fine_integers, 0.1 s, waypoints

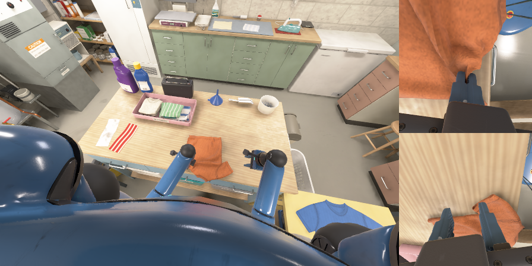R 413 -197 123, 24 25 -94, -97 0 -25, 39. L 352 148 30, 3 10 -99, -97 25 0, 4. Base. Camera 97 15 852, 52 11 -85, 21 -98 0
41347,-19678,12259,-20038,19399,-44,3923,35171,14765,3046,-18690,24213,952,375,0,0,0

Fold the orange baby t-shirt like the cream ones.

41305,-19736,12300,-20072,19444,-52,3923,34774,15999,3028,-18391,24449,937,0,32,-53,-2
